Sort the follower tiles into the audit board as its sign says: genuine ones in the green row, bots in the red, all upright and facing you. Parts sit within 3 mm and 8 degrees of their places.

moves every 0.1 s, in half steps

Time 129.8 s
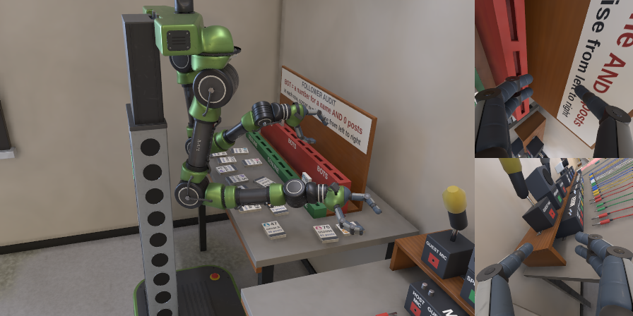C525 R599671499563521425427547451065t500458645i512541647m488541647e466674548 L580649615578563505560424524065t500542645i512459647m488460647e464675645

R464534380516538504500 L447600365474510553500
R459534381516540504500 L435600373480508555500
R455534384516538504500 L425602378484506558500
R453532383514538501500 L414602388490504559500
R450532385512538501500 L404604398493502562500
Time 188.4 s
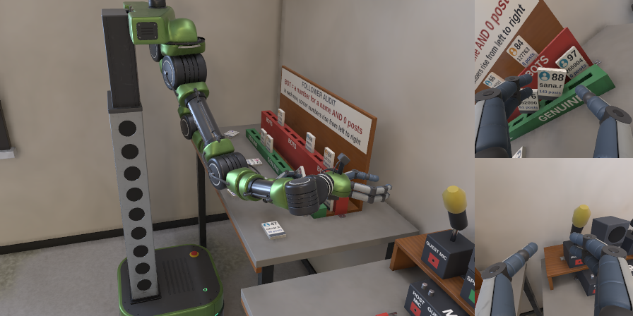C525 R595629480599508512512500401050t500466645i512533647m488533647e496644527 L560686575592509539520574436067t500543645i512459647m488459647e460649637

hold
hold
L522496518
L544496531
L553498536
L548500530
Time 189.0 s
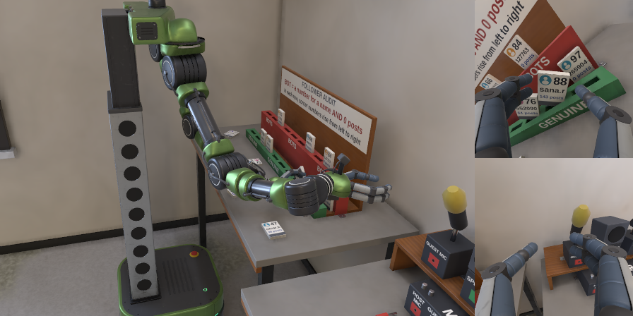C525 R595629480599508512512500401050t500466645i512533647m488533647e496644527 L565686578592509539520574436067t500543645i512459647m488459647e463649638

L534500519
L520498511
L509498506
hold
hold
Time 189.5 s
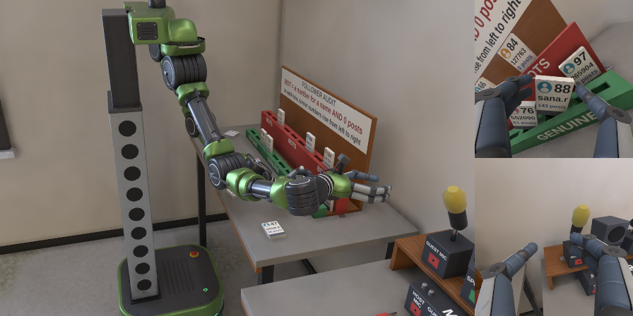C525 R595629480599508512512500401050t500466645i512533647m488533647e496644527 L570686580592509539520574436067t500543645i512459647m488459647e465648638

hold
hold
Rt500492500i500509500m500509500 L497498503t500495500i500505500m500505500
Rt500490500i500510500m500510500 L497500503
Ri500509500m500509500 Lt500495500i500505500m500505500
Lt500495500i500505500m500505500
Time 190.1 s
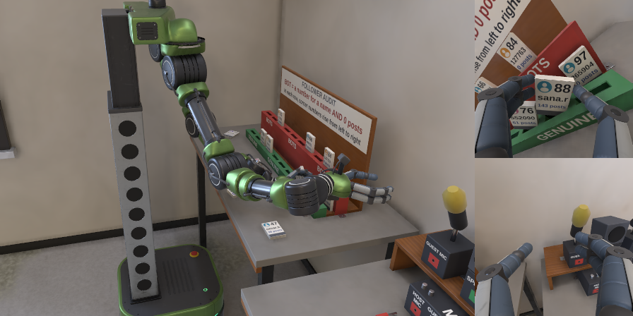C525 R595629480599508512512500401068t500457646i512542647m488542647e496644527 L570686581592509539520574436057t500538645i512463647m488463647e465648638

Li500503500m500503500
Lt500489498i500508499m500508499
Lt500483496i500513498m500513498
L498494500
L501482486t500485497i500513498m500513498
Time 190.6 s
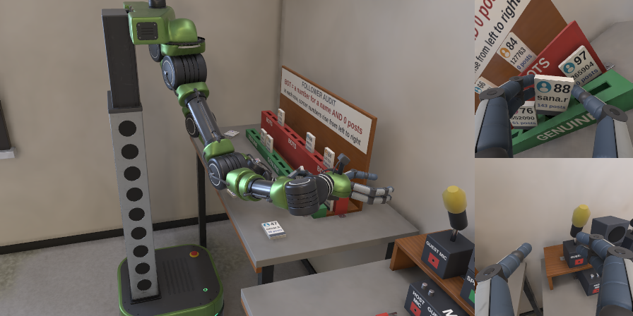C525 R595629480599508512512500401069t500456645i512543647m488542647e496644527 L571686580592509539520574436053t500535645i512465647m488465647e465648638

R497498505 L507462473t500488498i500512498m500512498
R492506515500498500500 L512428460496500499500t500489498i500511498m500511498
R488520532500496500500 L518394461494500501500t500490499i500510499m500510499
R476542564500494500500 L518368484486498499500t500491499i500509499m500509499
R464562596500492500500 L514356518480498499500
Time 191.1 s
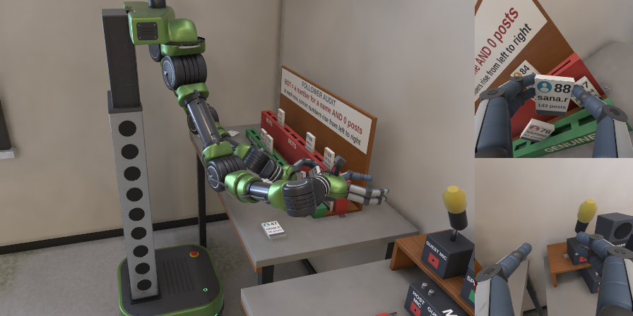C525 R593634486599509514514500401069t500456645i512543647m488543647e495647530 L574669574592511539520571433053t500536645i512465647m488465647e468643634

R455578623500488500500 L505370561470498497500i500508499m500508499
R450586634500488500500 L494390598462498495500m500507499
R448590635500486500500 L479422627457498491500t500491499i500507499
R448590635500486500500 L465446648453498488500
R450590636500486498500 L450470661454498487500
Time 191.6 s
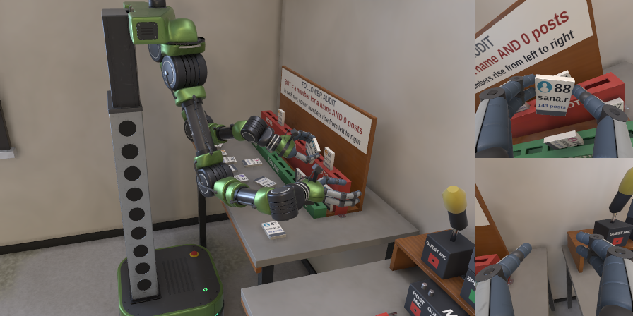C525 R584651512597509522522500402069t500456645i512543647m488543647e485664549 L572652595592518536523550416053t500536645i512465647m488465647e463657649

R450592636500486498500 L438488666454498485500
R451592638500486500500 L430504666457498483500
R453592639500486500500 L423516662457496481500
R458592638500488500500 L420534657459496482500
R462592639500488500500 L418554649462496480500
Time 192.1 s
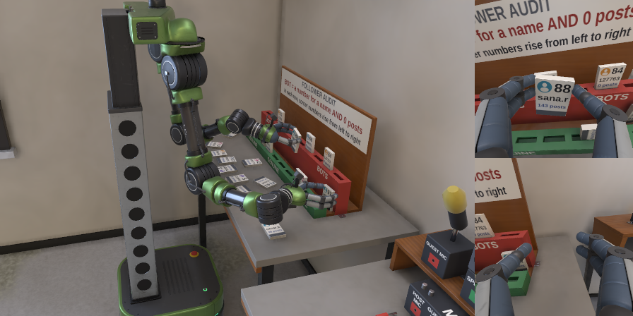C525 R575670539595508530530500405069t500456645i512543647m488543647e472673569 L558655627593518531527520406053t500536645i512465647m488465647e443673676

R467592640500488500500 L426580634467498482500
R474588640498488500500 L436602618471498483500
R487580629498488500500 L459612591479498486500
R500568609500490500500 L480608565486500490500
R512546575 L497582538
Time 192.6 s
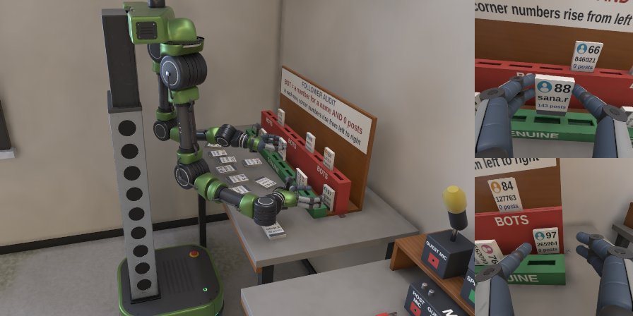C525 R572686565593508536537500407069t500456645i512543647m488543647e462676583 L549675647595514529529501404053t500536645i512465647m488465647e421676695

R516526545 L507552522497500497500
L508524510
R506502508
hold
hold
hold
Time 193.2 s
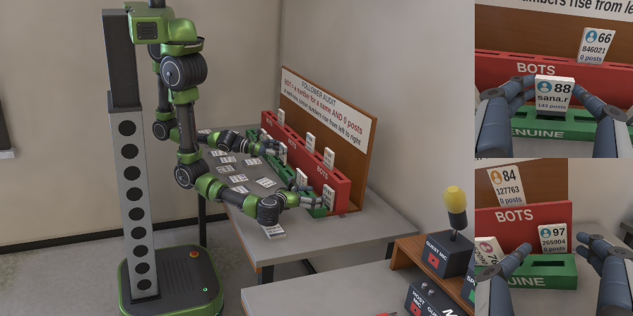C525 R574689568592508537537500407069t500456645i512543647m488543647e461676584 L550679649595514529529500404053t500536645i512465647m488465647e419676696

L498506500500498502500
L496516499
L496524499
L496528499
L498528501
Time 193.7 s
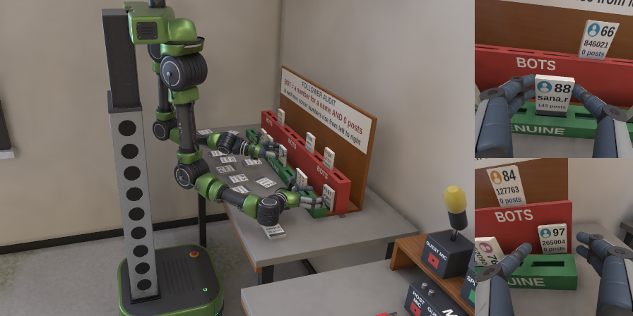C525 R574689568592509537537500407069t500456645i512543647m488543647e461676584 L550683649594515530530500405053t500536645i512465647m488465647e420676696

L498524501
hold
hold
hold
hold
